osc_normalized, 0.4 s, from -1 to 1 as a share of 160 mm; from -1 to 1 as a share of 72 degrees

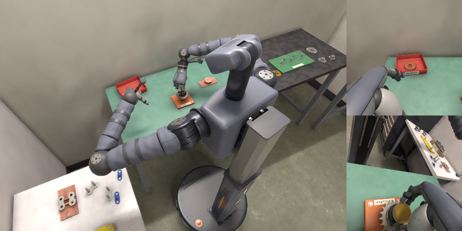R 478 -87 100, 0 0 -100, -64 77 0, 44, tips 15 17 125, 24 77 125, 7 76 125, -10 40 66, -21 39 59. L 508 195 180, 10 -52 -85, -98 -18 0, 96, tips 15 12 123, 24 -106 124, 6 -106 126, -10 -40 66, -21 -39 59. Base. Camera -281 502 1031, 52 -35 -78, -58 -81 -3

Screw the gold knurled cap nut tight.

[-0.001, 0.004, -0.005, 0.003, 0.003, 0.648, 0.08, 0.000, 0.000, 0.000, 0.000, 0.000, 0.000, 0.000, 0.000, 0.000, 0.000, 0.000, 0.000, 0.000, 0.000, 0.000, 0.000, 0.000, 0.000, 0.000, 0.000, 0.000, -1.00, 0.000, 0.000, 0.000, 0.000, 0.000, 0.000, 0.000, 0.000, 0.000, 0.000, 0.000, 0.000, 0.000, 0.000, 0.000, 0.000, 0.000, 0.000]
